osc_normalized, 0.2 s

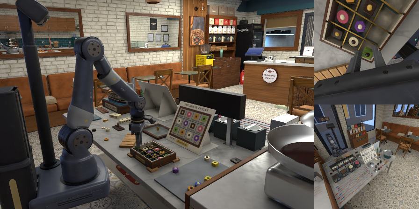R 364 87 69, 1 0 -100, -54 -84 -1, 30. Base. Camera 19 -913 561, 40 88 -26, 91 -42 -3

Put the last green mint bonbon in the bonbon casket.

[0.001, -0.006, -0.071, 0.000, 0.000, 0.000, 0.48, 0.000, 0.000, 0.000]
